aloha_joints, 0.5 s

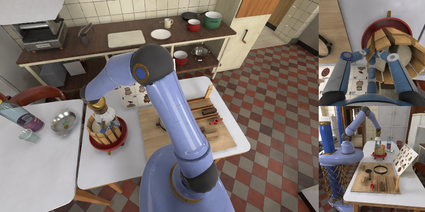R joints -21 35 29 104 -22 50 2, 391 303 191, -3 -4 -100, 53 85 -5, 4, tips 0 -14 147, 5 5 145, -7 5 145. Torso joints 579. Base. Head -13 54. Camera 11 135 833, 57 -13 -81, -22 -97 0
[-0.362, 0.608, 0.505, 1.810, -0.383, 0.874, 0.041, 0.03, 0.000, -0.014, 0.147, 0.005, 0.005, 0.145, -0.007, 0.005, 0.145, 0.579, 0.000, 0.000, 0.000, -0.225, 0.948]

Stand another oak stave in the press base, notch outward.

[-0.362, 0.608, 0.505, 1.809, -0.383, 0.876, 0.041, 0.13, 0.000, -0.021, 0.146, 0.014, 0.009, 0.146, -0.014, 0.008, 0.145, 0.579, 0.000, 0.000, 0.000, -0.225, 0.948]
